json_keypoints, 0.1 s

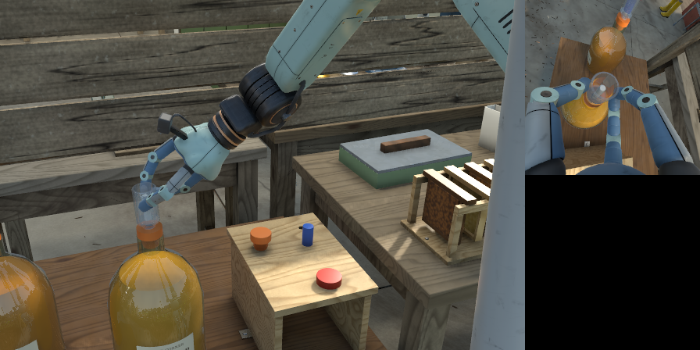R 463 444 984, 18 74 -65, 97 -26 -2, 21, tips 0 -42 146, 8 4 146, -2 4 145. Base. Camera -343 486 1406, 86 -25 -44, -27 -96 1
{"arm": {"points": [441.1, 355.5, 1062.7, 443.1, 449.2, 985.0, 482.2, 438.7, 984.0], "thumb": [0.0, -42.1, 145.8], "index": [7.7, 3.7, 146.2], "middle": [-1.7, 3.9, 144.8]}, "base": [0.0, 0.0, 0.000]}

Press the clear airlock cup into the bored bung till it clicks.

{"arm": {"points": [440.5, 357.7, 1064.4, 437.2, 452.0, 985.8, 488.2, 438.5, 985.1], "thumb": [0.0, -11.3, 135.6], "index": [-25.7, -14.4, 115.4], "middle": [28.2, -16.0, 114.0]}, "base": [0.0, -0.1, 0.000]}
